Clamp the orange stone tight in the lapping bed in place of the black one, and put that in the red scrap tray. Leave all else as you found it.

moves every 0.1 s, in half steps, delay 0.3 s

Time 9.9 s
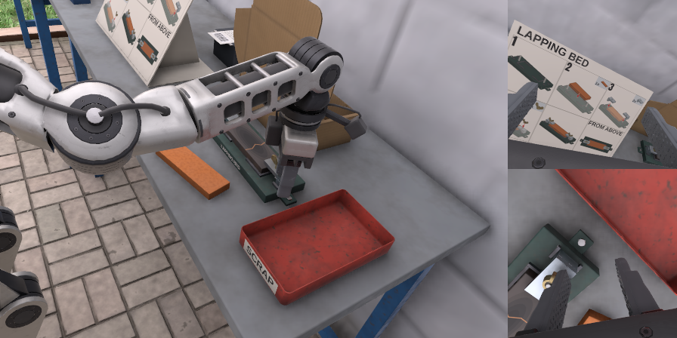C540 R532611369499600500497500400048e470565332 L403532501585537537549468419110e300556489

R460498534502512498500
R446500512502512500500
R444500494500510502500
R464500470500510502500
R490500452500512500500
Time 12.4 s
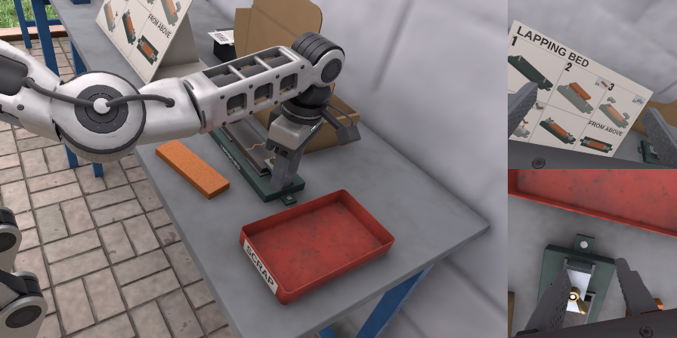C540 R532611373499600499446499416048e471564335 L404532501585537537549468419110e300556489

R450500498502510502500
R462500466500510502500
R488500454500510502500
R514500456500512502500
R538500468500512500500
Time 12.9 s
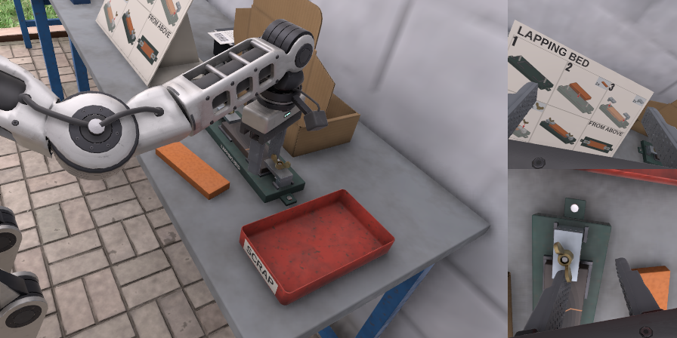C540 R522610378500600500438500421049e469569333 L404532501585537537549468419110e300556489

R548500482500512500500
R542500512500512500500
R526498542500512498500
R502498552500512498500
R478498548500510498500
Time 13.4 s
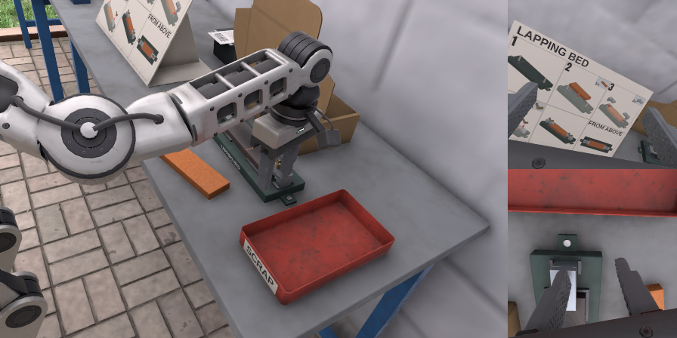C540 R528610370499600500430499429048e469568330 L404532501585537537549469419110e300556489

R456500532500510500500
R446500516500510500500
R460500484500510500500
R478500460500510502500e492508446
R500500450500512502500e498496458
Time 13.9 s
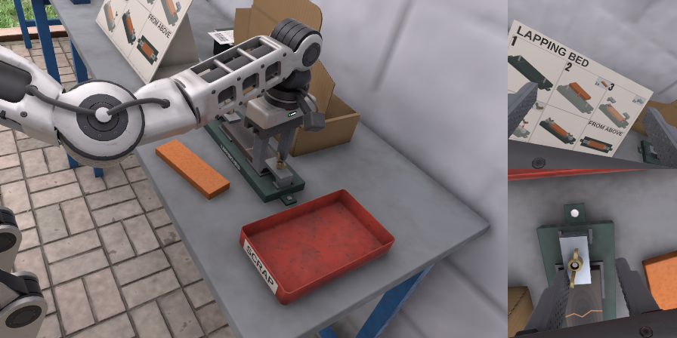C540 R524610381500600500423500437048e470567337 L404532501585537537549468419110e300556489

R522500456500512502500
R542500474500512500500
R550500496500512500500
R534500526
R512498546498502500500
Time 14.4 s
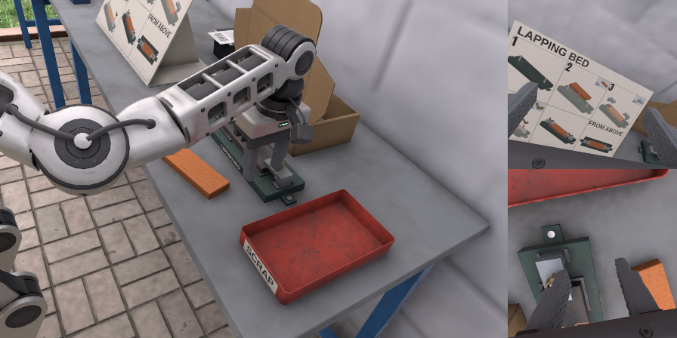C540 R523610372500600500417500445048e468570327 L403532501585537537549468419110e300556489

R490498550
R476500542
R468502522
R468500506
hold
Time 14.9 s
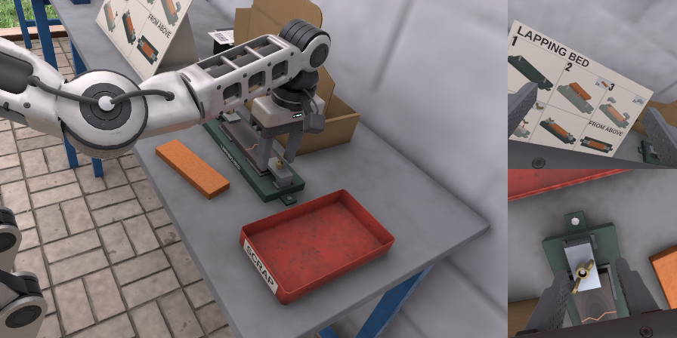C540 R527610381499600500414499449048e470565338 L404532501585537537549468419110e300556489

R496500500
hold
hold
R522502498
R542508494496500496500
R540518492470500480500
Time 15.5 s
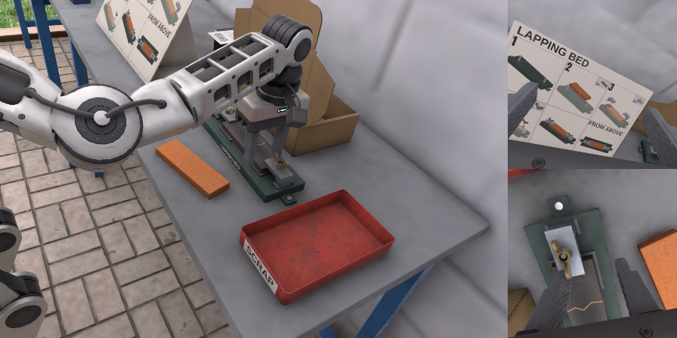C540 R522610382500600500414499448048e469568336 L404532501585537537549468419110e300556489

R528524490446500468500e504484542
R514514494454500472500e504484530
R506504498476500484460e500492514
R500502500490500494460
R500502500498500498460
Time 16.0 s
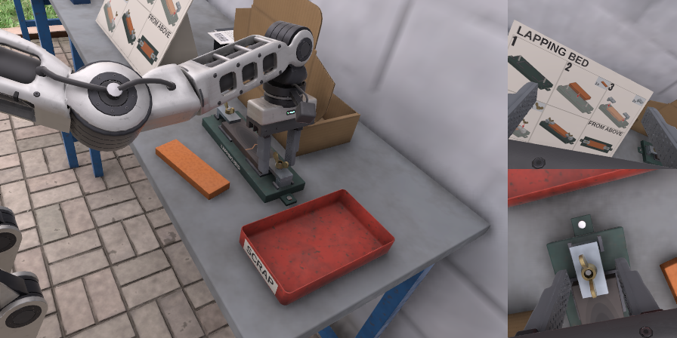C540 R530614381512597478414499449048e470564344 L404532501585537537549469419110e300556489

R500500500500500500490
R500500500500500500490
R500496500500500500490
R500492500
R500488500e506486494
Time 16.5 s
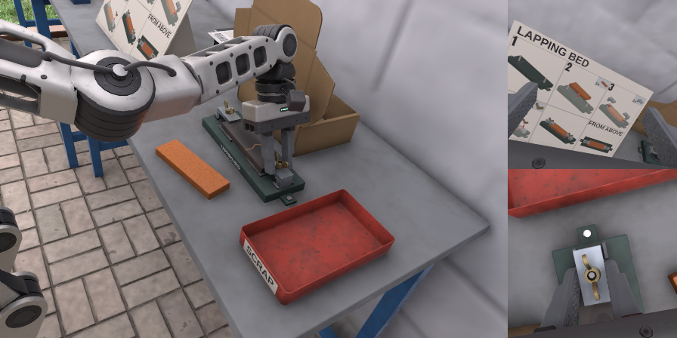C540 R531614380519593468414500449028e470563346 L404532501585537537549468419110e300556489

R500490500e506484494
R500494500
hold
hold
R500498500500454500500
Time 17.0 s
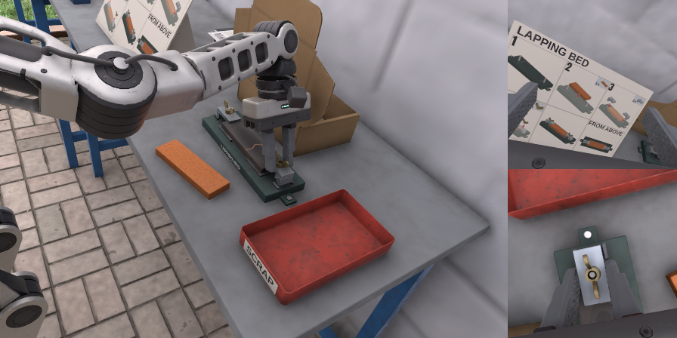C540 R531612380519593468414500449028e471561345 L404532501585537537549468419110e300556489

R500498500500410500500
R502498500500396500500
R500500500500396502500
R500500500500396500500
R500500500500396500500
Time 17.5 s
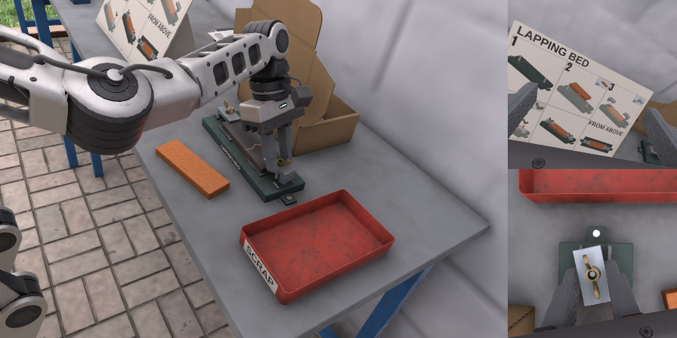C540 R531612380529593476436500423028e472562336 L404532501585537537549468419110e300556489

R500500500500398500500
R500500498502406500500
R500502498500440500500
R500504500
hold
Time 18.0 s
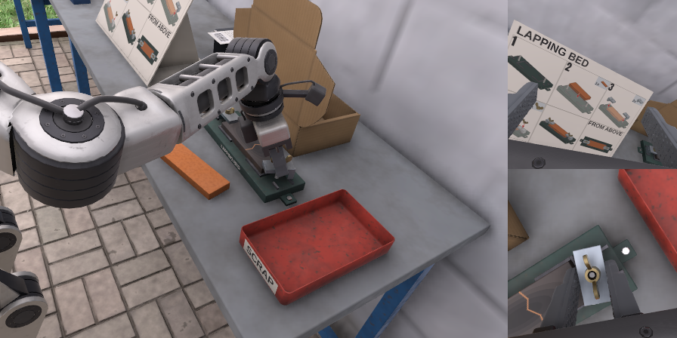C540 R531612380536593511530500404028e469560316 L404532501585537537549468419110e300556489

hold
hold
R500502500500500502520
hold
hold
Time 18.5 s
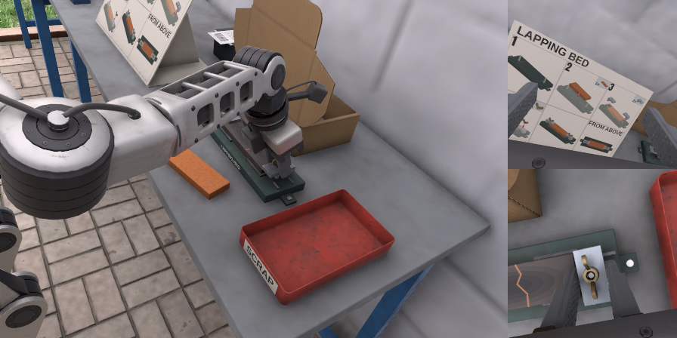C540 R531613380532593520553500415028e468560313 L404532501585537537549468419110e300556489

hold
R498484500
R496454502500498500500
R480436512498482500500
R452436530492458500500
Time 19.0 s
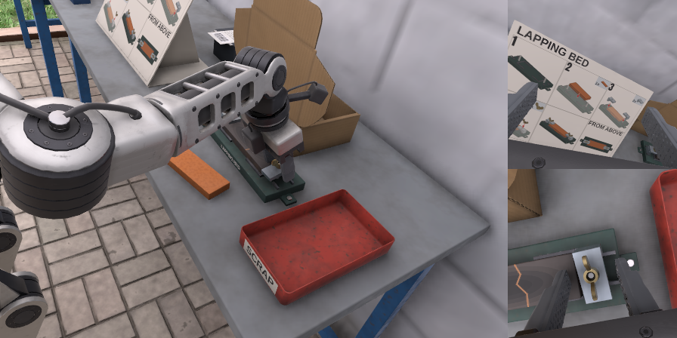C540 R531613380531593520554500416048e469560313 L404532501585537537549468419110e300556489

R434454544486440502500
R430476554484430502500
R434498562482426504500
R444514566480426504500
R452522568480428504500
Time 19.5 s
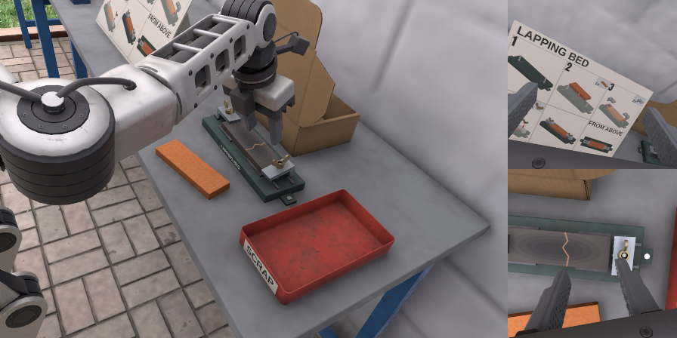C540 R519598388523595522579495439048e470555313 L404532501585537537549468419110e300556489

R454520566480428506500
R454510560480428506500
R454498552478430504500
R458490542480438502500
R466488532484450502500
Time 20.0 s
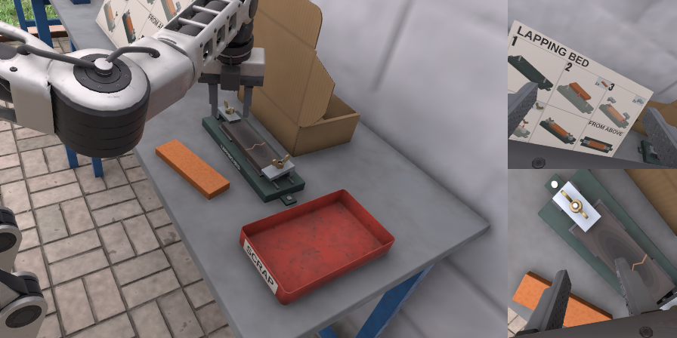C540 R505602406505599514600494507048e473556330 L404532501585537537549469419110e300556489

R478492520490468502500
R490496508496486500500
hold
hold
hold
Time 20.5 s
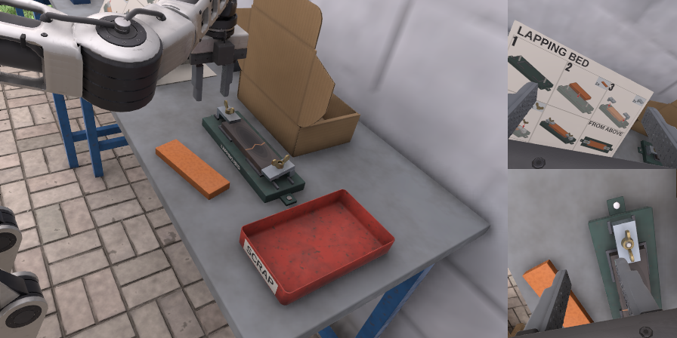C540 R496600415500600500586500551048e473553346 L404532501585537537549469419110e300556489

R500524500
R498546500
R498550500
R502540500
R510526492
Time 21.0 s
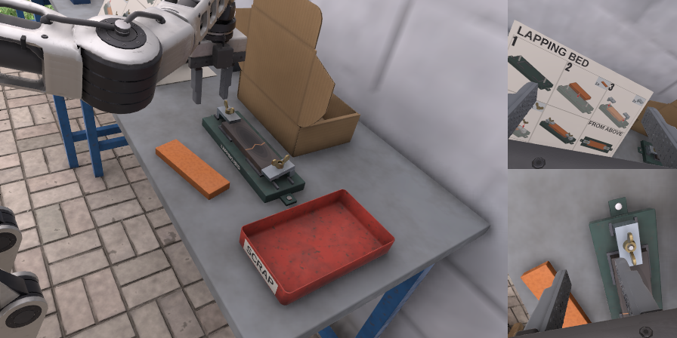C540 R495603415500600500586500551048e473554346 L404532501585537537549468419110e300556489

R520510486
R536502492
R546500508
R530500532
R512500546
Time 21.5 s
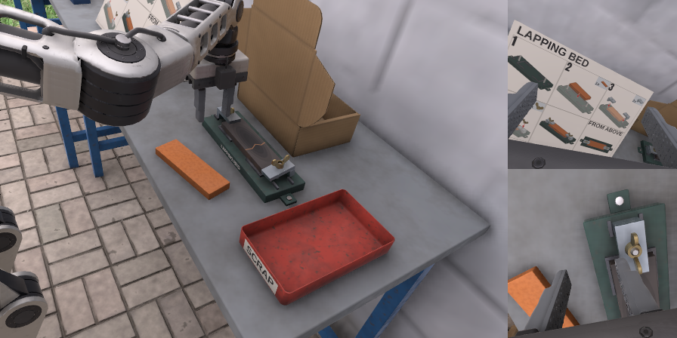C540 R499611413500600500586500551048e472557346 L404532501585537537549469419110e300556489

R488500550500500500500
R468498544
R454498518
R452500488
R472500464
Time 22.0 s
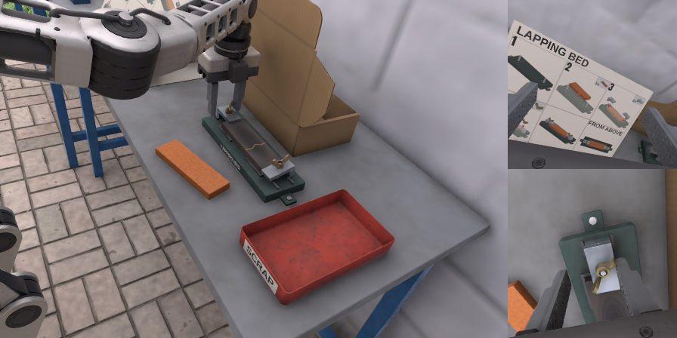C540 R502611422499600500586501551048e470555357 L404532501585537537549469419110e300556489

R494500452
R518500450
R536500460
R548500488
R546498518
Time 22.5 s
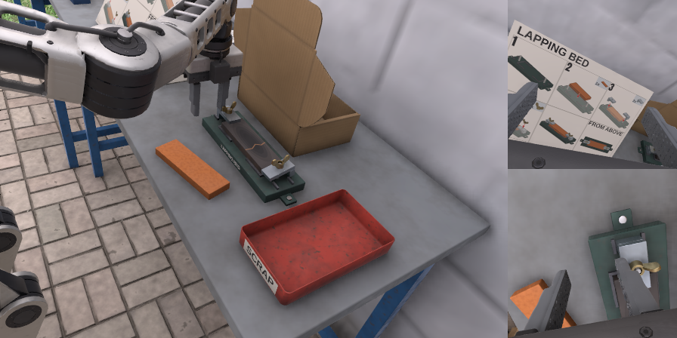C540 R495611416500600500586500552048e472557349 L404532501585537537549468419110e300556489

R526498540
R500500548
R476500546
R460498536
R452500506
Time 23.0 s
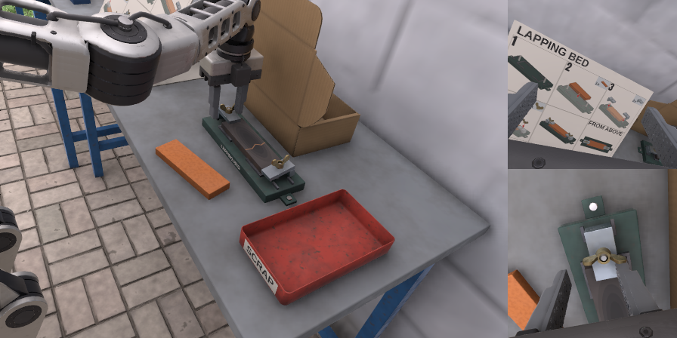C540 R504611418499600500586501551047e471555353 L404532501585537537549469419110e300556489

R458500474
R480500456
R506500452
R530500458
R544500470
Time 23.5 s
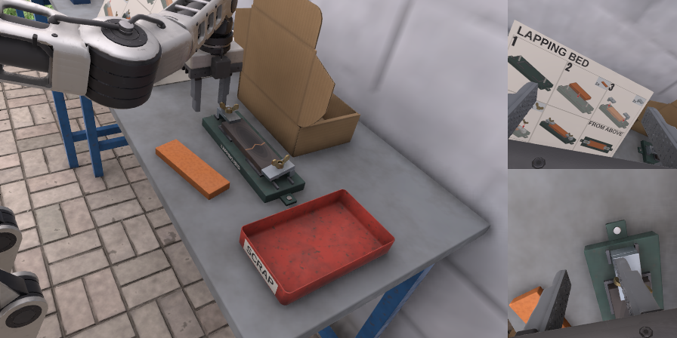C540 R494610420500600500586500552048e471556353 L404532501585537537549469419110e300556489

R546500500
R538500532
R516500546
R490498548
R466498540
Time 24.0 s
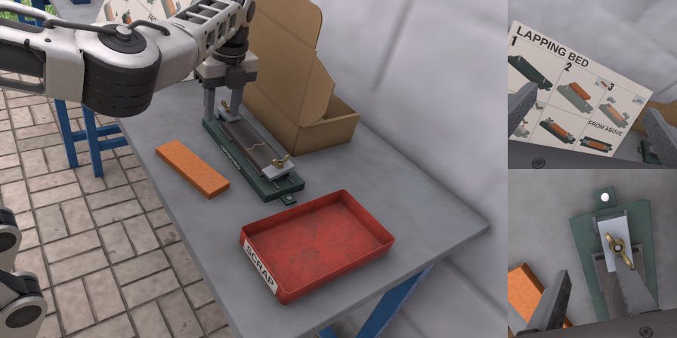C540 R503610414499600500586501552047e472556348 L404532501585537537549468419110e300556489

R452498526
R454500494
R468500464
R490500452
R514500452
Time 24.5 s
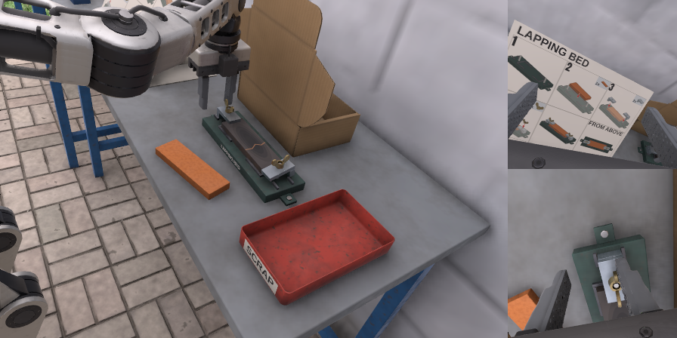C540 R497610423500600500586500551049e470555357 L404532501585537537549468419110e300556489

R536500466
R550500482
R544500514
R528500540
R506500548
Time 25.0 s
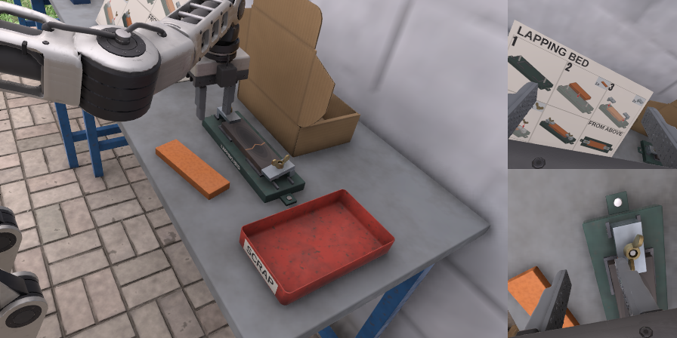C540 R499610413499600500586501552048e473556346 L404532501585537537549468419110e300556489

R482500546
R458498532
R448498512
R460500480
R478500456
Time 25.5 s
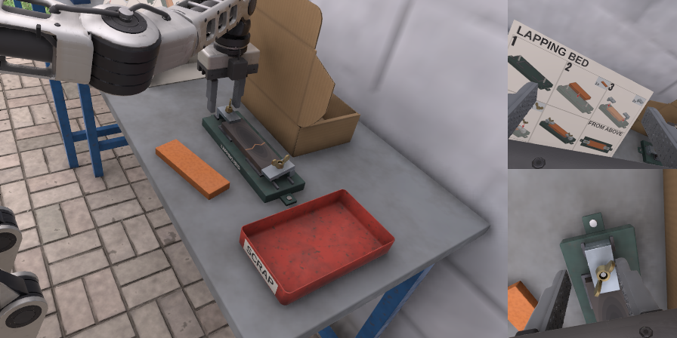C540 R501610423499600500586501551048e470554357 L404532501585537537549469419110e300556489

R502500450
R524500456
R544500474
R552500496
R536500526
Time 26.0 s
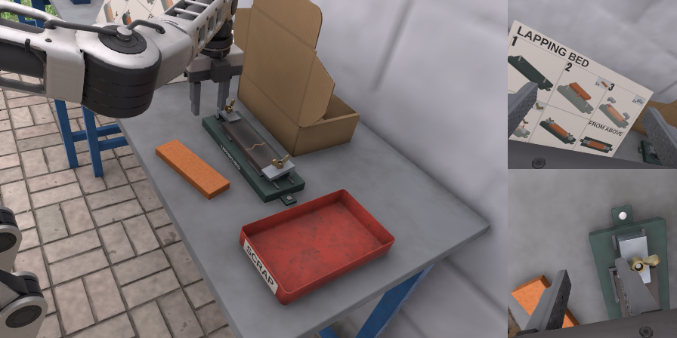C540 R496610415500600500586500552048e472556348 L404532501585537537549468419110e300556489

R512500546
R490498550
R474498542
R468500524
R470500506
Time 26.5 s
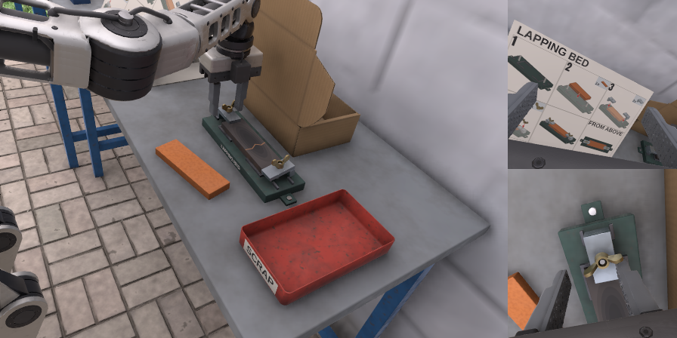C540 R504610420499600500586501551048e471554354 L404532501585537537549468419110e300556489

R482500498
hold
hold
hold
R522504498
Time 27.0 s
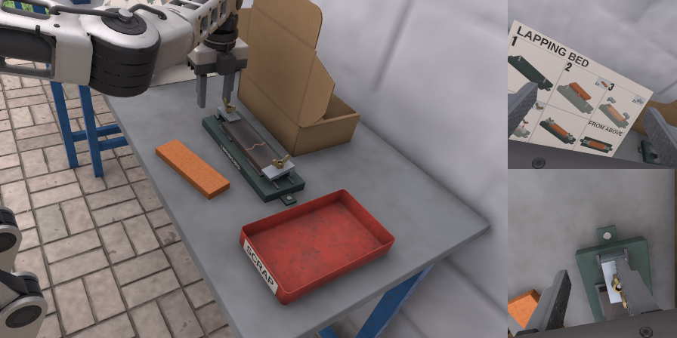C540 R497609424500600500586500551048e470555357 L404532501585537537549469419110e300556489

R542508496498500498500
R540516492484500490500
R528522492472500484500
R514516496478500486500
R504508498488498492460
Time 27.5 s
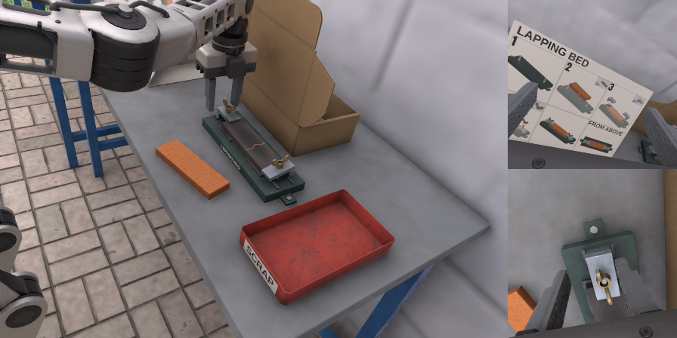C540 R503611423501600498586500551048e470554359 L404532501585537537549469419110e300556489

R502502498496500496460
R500500500500500498460
R500500500500500500490
R500498500500500500490
R500494500500500500490
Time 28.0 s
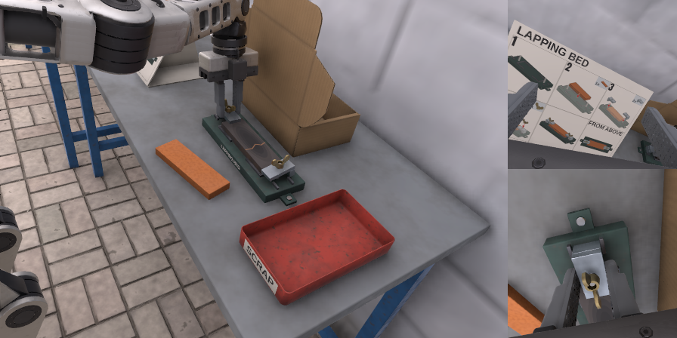C540 R506614422509598484586500551028e467553368 L404532501585537537549469419110e300556489

R500490500
R500490500
R500490500
hold
hold
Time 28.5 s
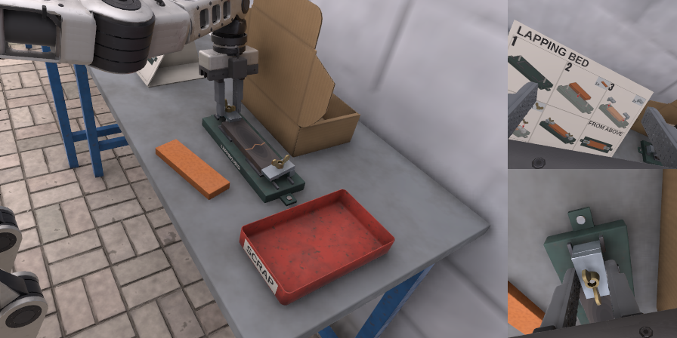C540 R506613422509598484586500551028e467553367 L404532501585537537549468419110e300556489

R500498500
hold
R500498500500492500500
R500498500500456500500
R500498500500416500500
R500500500500398500500
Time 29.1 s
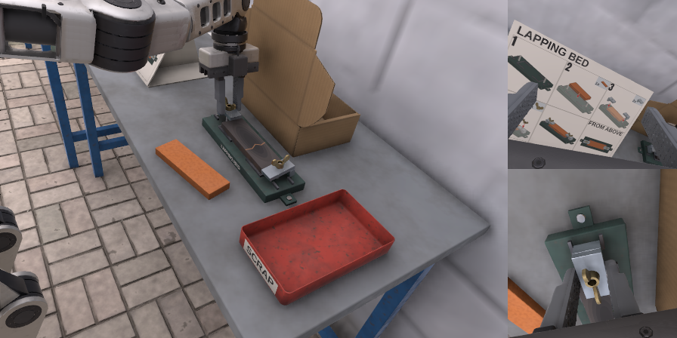C540 R506612422509598484585500552028e467552367 L404532501585537537549468419110e300556489

R500500500500396500500
R500500500500396502500e512506456
R500498500500398502500
R500500500500398500500
R500502500500404500500
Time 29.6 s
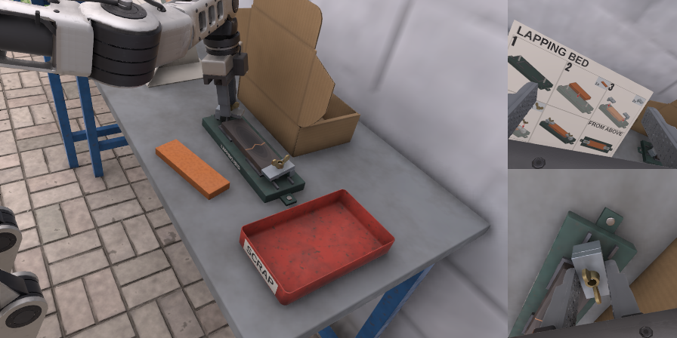C540 R506612422519598496519500598028e471552357 L404532501585537537549468419110e300556489

R500504500500442500500
R500504500500480500500
hold
hold
R500500500
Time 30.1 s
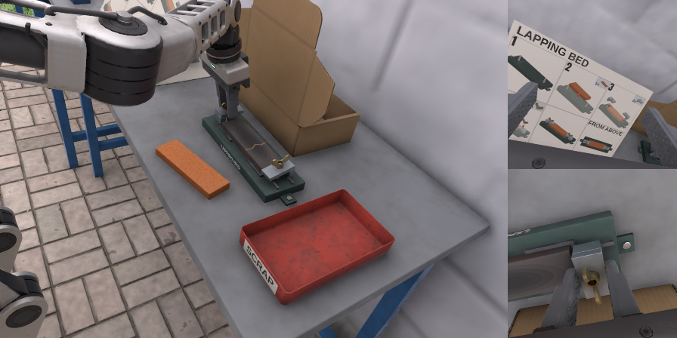C540 R505612422516598510447500585028e473553349 L404532501585537537549468419110e300556489

hold
R500500500500500500520
hold
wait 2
R500496500
R500470496500502500500
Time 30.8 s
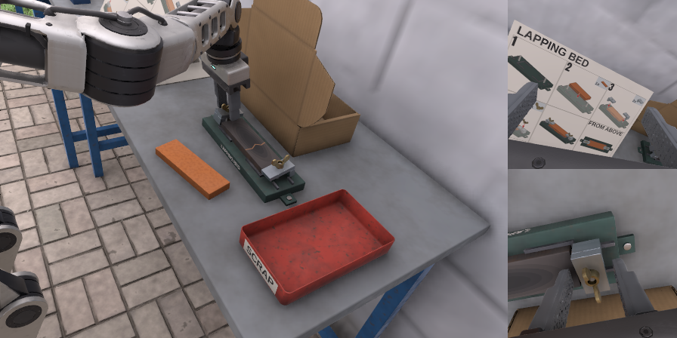C540 R505613422515598510446500584048e473553349 L404532501585537537549469419110e300556489

R502444488502508504528
R502448462510526518500
R502468440516544534500
R500490444514558538500
R494502464508566538500
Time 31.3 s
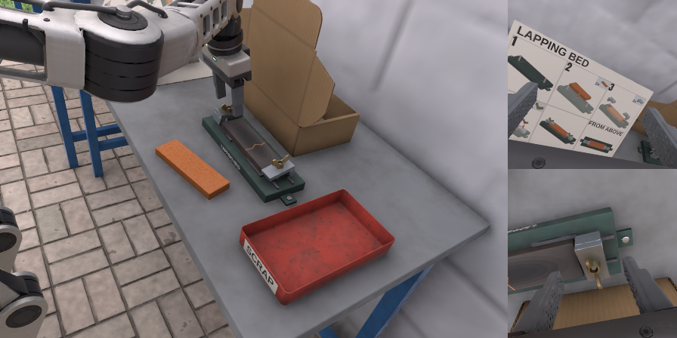C540 R506606421515598510448499586076e474550347 L404532501585537537549468419110e300556489

R490508478504568536500
R490508482504568536500
R492506482504570536500
R496506482504570536500
R508506484506568538500
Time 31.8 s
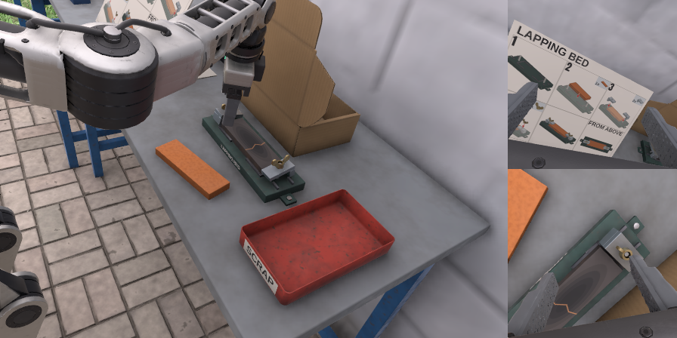C540 R505603409490598520505480598076e474552335 L404532501585537537549468419110e300556489

R524506486506564538500
R548510488508556534500
R562518490510544530500
R550532494510528522500
R530542498506516512500
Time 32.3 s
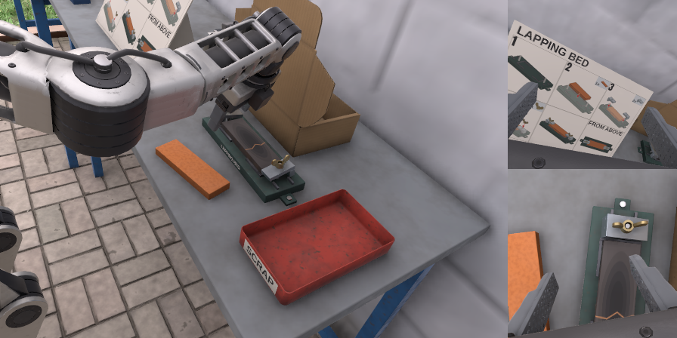C540 R506604404475590536569490572076e473555330 L404532501585537537549468419110e300556489

R512544498502508504500
R504538500
R502522500
R500508500498500498460
R500502500500500498460
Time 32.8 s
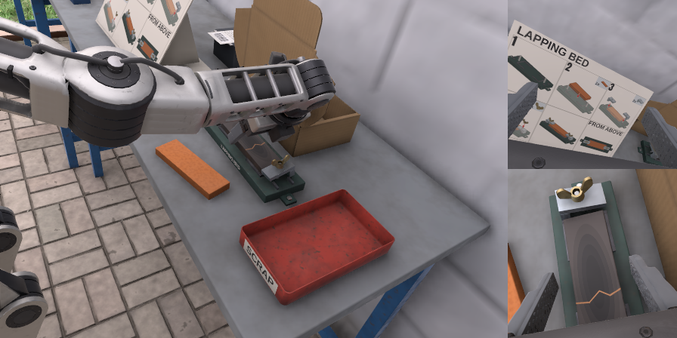C540 R517613403470582549586501551076e472559338 L404532501585537537549468419110e300556489

R500500500500500500460
R500500500500500500490
R500500500500500500490
R500500500500500500490
hold
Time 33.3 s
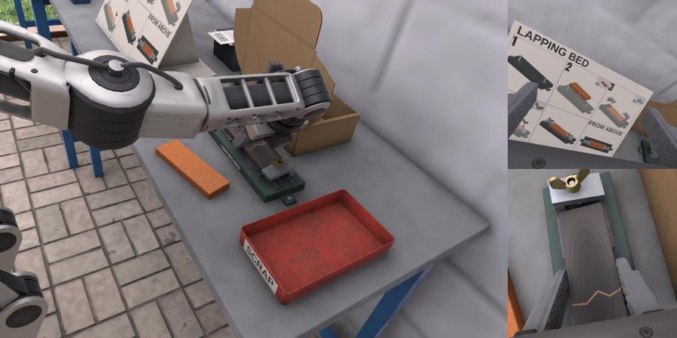C540 R517616403470582549586500551050e472560339 L404532501585537537549469419110e300556489

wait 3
R500492500
R500482500
R500468500
R500454498
R504438484502506500500
